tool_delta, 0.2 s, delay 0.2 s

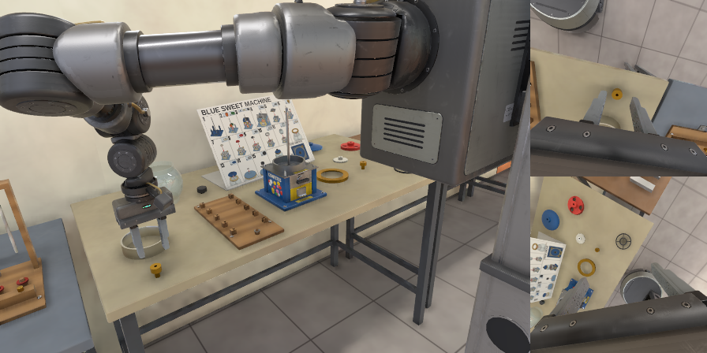R 474 114 1144, -4 98 20, 96 9 -26, 110. L -268 409 649, 0 100 -1, -84 0 -55, 42. Base. Camera 497, -2 37 93, 100 7 0

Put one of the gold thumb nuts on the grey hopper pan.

R500499500 L484500545500499501500 B500500500
